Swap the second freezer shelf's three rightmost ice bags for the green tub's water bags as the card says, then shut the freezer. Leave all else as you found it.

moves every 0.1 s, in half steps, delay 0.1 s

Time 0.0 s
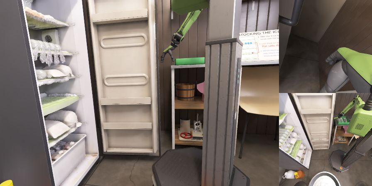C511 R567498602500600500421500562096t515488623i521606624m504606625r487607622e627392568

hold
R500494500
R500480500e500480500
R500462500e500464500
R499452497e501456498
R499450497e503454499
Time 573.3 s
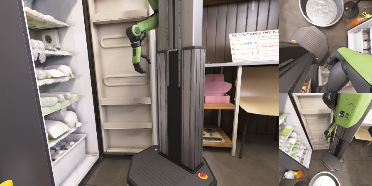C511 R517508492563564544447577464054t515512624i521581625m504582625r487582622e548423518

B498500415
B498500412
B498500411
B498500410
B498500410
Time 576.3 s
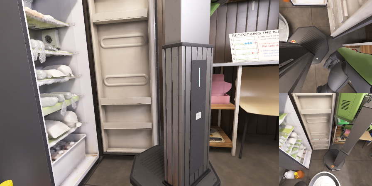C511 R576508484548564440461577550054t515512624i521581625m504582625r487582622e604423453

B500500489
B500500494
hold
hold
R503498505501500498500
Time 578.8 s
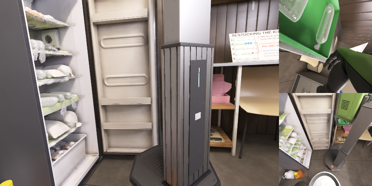C511 R624485577537565434584506554054t515512624i521581625m504582625r487582622e613426530

R542478584531544487500
R541480583535544490500
R539482579535542492500
R537484577537542496500
R534486575538542498500
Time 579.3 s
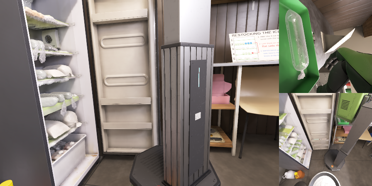C511 R632481597519580444598490519054t515512624i521581625m504582625r487582622e604419549

R532486571540540502500
R531486567541538503500
R527486564543536504500
R524486556542532506500
R517490545536526506500
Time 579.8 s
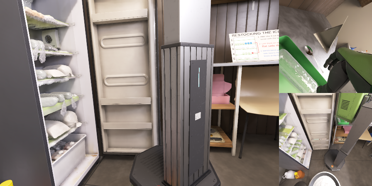C511 R639478616499597476598496479054t515512624i521581625m504582625r487582622e596404565

R508492528523516503500
R504496511
hold
R500500500
hold
hold
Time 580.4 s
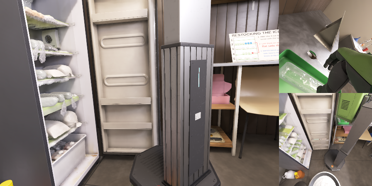C511 R640477619497598483597498475054t515512624i521581625m504582625r487582622e595400568

R498502499
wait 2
R500500500
R501500498
hold
R497516500505500497500t500498500i500502500m500501500r500502500
R487544500513500490500
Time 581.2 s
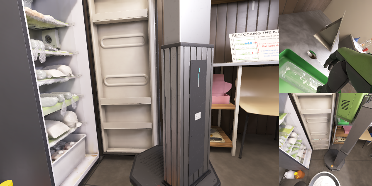C511 R640479619498599484597498475054t515512624i521581625m504582625r487582622e595401568

R480562499521500484500
R481558498528498479500
R487550494529494480500
R494546492529492487500
R498542496527494496500
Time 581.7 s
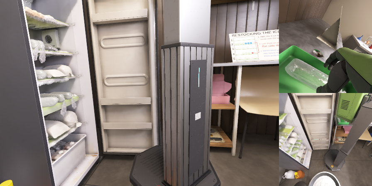C511 R637493619513599507597489476057t515511624i521583625m504583625r487584622e599417554

R497542497523496501500
R498538499515496504500
R500532500508496506500
R499528502503498505500
R500530500502498507500r500499500
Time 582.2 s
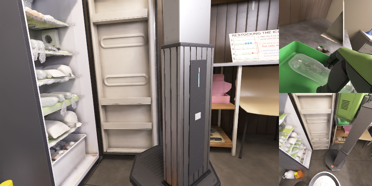C511 R636501619510598519597495478057t515511624i521583625m504582625r487584622e599420551

R503528500502498507500
R504524498i500499500
Rm499501500
Rr500498500
Rm498501501
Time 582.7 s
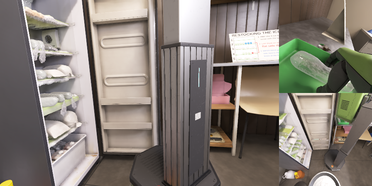C511 R636502619509598520598495479058t515510624i521584625m505582625r487585621e599420550

Rt500505500i500494500m499495500r500495500
Ri500495500r500495500
Ri500495500m499495500r500495500
Rt500504500i500495500m499495500r500495500
Rt500504500i500495500m499495500r500495500
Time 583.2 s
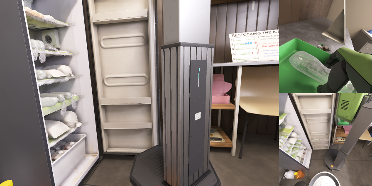C511 R636503618509598520598495479047t515515624i521579625m505576626r488580621e599421550

Rt500504500i500495500m499498500r500495500
Rt500504500i500495500m500501500r500496501
R499514504t500504500i500495500r500496501
Rt500504500r500496500
Rt500504500i500495500r500495500
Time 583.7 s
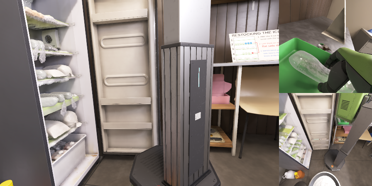C511 R637503618508598520598496478038t515521624i521575625m504573626r488575622e598420551

Rt500504500i500495500r500495500
Rt500505500i500495500
R497512503i500494500r499500500
Rt500505500i500494500
Rt500505500i500499500
Rt500505500
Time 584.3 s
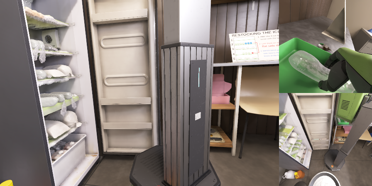C511 R637503618508598520598496478032t515526625i521572626m504574626r487576622e598420551

Rt500505499i500499499r500499500
Rt500505499
Rt500505500r500499500
Rt500504500i500499500r500499500
Rr500499500
Rt500506499r500500501
R500512503i500499500
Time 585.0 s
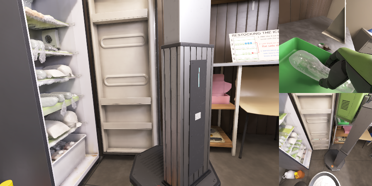C511 R636503618508598520598497478029t515531625i521575626m504575626r488577621e598420551

hold
Rt500505500r500499500
hold
Rt500506500i500499500
Rt500508499
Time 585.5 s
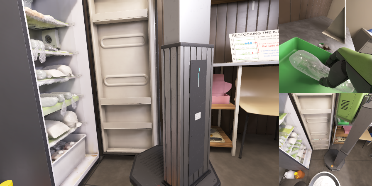C511 R636503619508598520598497479027t515533626i521576626m504575626r488578622e598420551

Rt500510496i500494499m500496499
Rt501519493i500488498m500492498r500498500
Rt502524490i500484497m500490498r500497500
Rm500492498
Rt502516493r500497500
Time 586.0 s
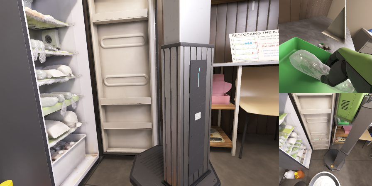C511 R637504618508598520598497479010t516545622i521570625m504571625r488577621e598420552

hold
R496508502
Rt501511495r500497500
hold
hold
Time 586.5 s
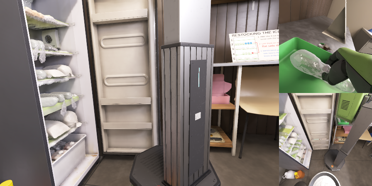C511 R637504619508598520598497479005t516548621i521568625m504569624r488576621e598420552

hold
hold
hold
hold
R496502502499500502500
R496496502498502499500
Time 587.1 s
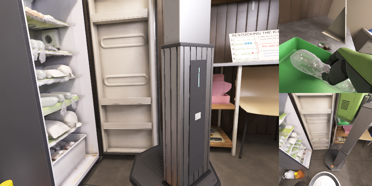C511 R637503619508598519598496479005t516548621i521568625m504569624r488576621e598420552

R496492502
R499490502500500497500
R499482502498500496500
R499470502499502494500
R496456502499502492500r500497500
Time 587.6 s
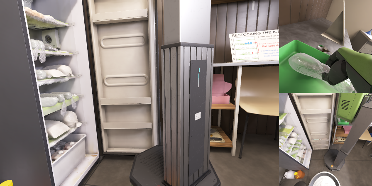C511 R636498619512598518597492477005t516548621i521567625m504568624r488575621e601420550

R498446499499502489500
R498438499499502489500
R497436495500502487500r500497499
R495430488506500484500t501512495
R494422479512500482500
